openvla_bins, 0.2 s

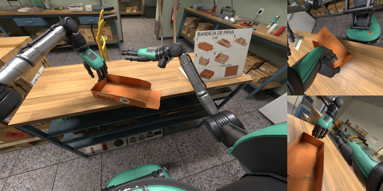R -35 -148 532, -43 44 79, -79 -61 -9, 29, tips 56 104 74, 27 143 97, 5 153 102, -18 145 97, -40 123 85. L -250 -96 524, -24 54 81, -90 -44 3, 23, tips 16 -28 124, 21 -68 125, 3 -65 125, -12 -66 122, -28 -68 109. Base. Camera 1298, 3 -66 -75

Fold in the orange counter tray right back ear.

130 126 128 130 120 128 78 128 128 128 128 128 128 128 128 128 128 128 128 128 128 128 134 121 127 135 121 101 64 128 128 128 128 128 128 128 128 128 128 128 128 128 128 128 128 128 128
